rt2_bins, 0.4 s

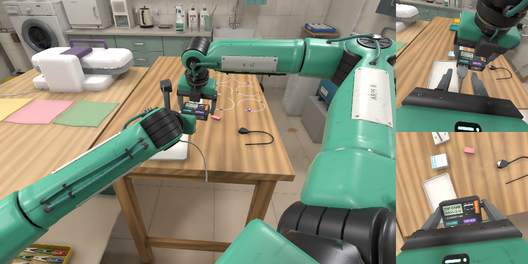R 552 -499 1048, 21 -20 -96, -82 -58 -6, 96. L 525 -408 1066, 53 -73 -44, -82 -57 -4, 47. Camera 116 -66 1408, 57 -57 -60, -71 -71 0

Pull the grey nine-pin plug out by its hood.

0 128 128 128 128 128 128 54 137 115 120 126 131 128 146
